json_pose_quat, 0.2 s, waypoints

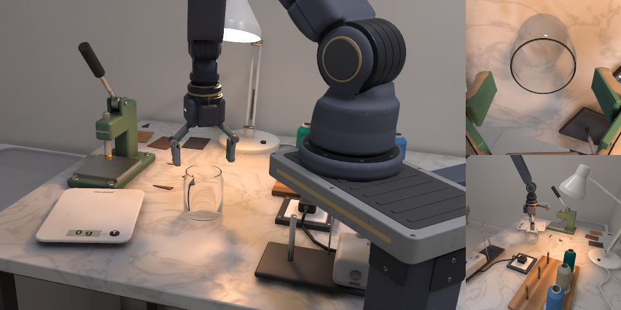R 503 14 111, 0 0 -100, -24 -97 0, 96. Camera -382 456 504, 81 -47 -36, -49 -87 3
{"arm": {"position": [0.503, 0.014, 0.111], "rotation": [0.002, 0.993, -0.119, 0.000], "gripper": 0.096}}

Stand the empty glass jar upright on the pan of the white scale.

{"arm": {"position": [0.501, 0.014, 0.085]}}
